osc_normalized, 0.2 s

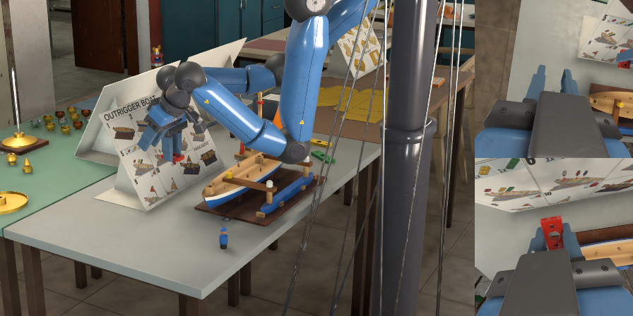R 507 185 138, 0 0 -100, 0 -100 0, 31. L 410 420 263, 57 0 -82, 0 -100 -1, 30. Base. Camera -715 1894 901, 48 -81 -35, -86 -51 0

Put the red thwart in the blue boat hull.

[0.003, 0.001, -0.004, 0.000, 0.000, 0.000, 0.57, 0.002, 0.001, -0.002, 0.000, 0.000, 0.000, 0.36, -0.069, -0.001, -0.002]
